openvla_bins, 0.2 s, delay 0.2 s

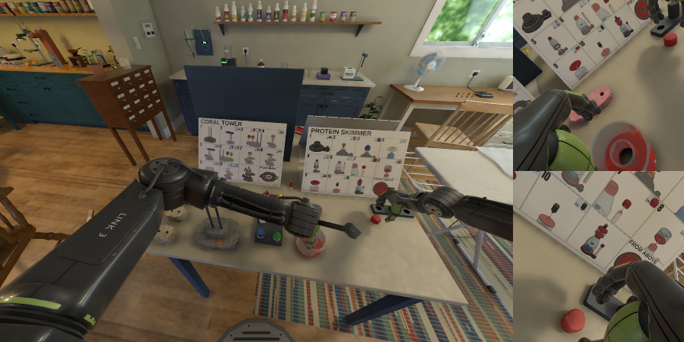R 490 155 655, 0 74 67, 15 -66 73, 54, tips 15 13 124, 24 81 125, 6 81 126, -10 40 66, -22 39 60. L 180 189 551, 16 77 62, -39 62 -68, 91, tips 15 7 124, 24 -100 125, 7 -99 125, -10 -41 66, -21 -39 60. Base. Head 0 42. Camera 624, 0 -74 -67

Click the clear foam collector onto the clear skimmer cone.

128 128 129 128 104 104 143 128 128 128 128 128 128 128 128 128 128 128 128 128 128 128 128 128 128 128 128 128 242 128 128 128 128 128 128 128 128 128 128 128 128 128 128 128 128 128 128 128 128
